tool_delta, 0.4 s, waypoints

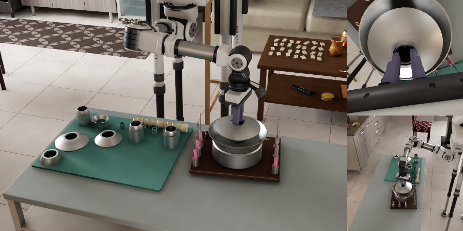R 184 859 1350, 1 100 0, -50 1 -87, 20. Base. Camera 1024, -2 53 85, 100 4 0

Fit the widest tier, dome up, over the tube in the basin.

R499500493500500499494 B500500500
